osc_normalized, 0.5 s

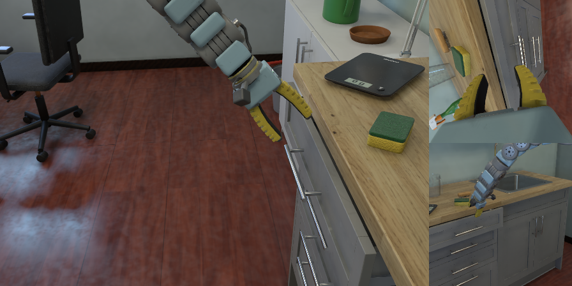R 470 -545 168, -16 -64 -75, -4 76 -65, 56. Base. Camera -261 -378 601, 84 -1 -54, -3 -100 -3

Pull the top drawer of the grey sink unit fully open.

[-0.039, 0.109, -0.060, -0.154, -0.095, 0.106, -0.10, 0.000, 0.000, 0.000]
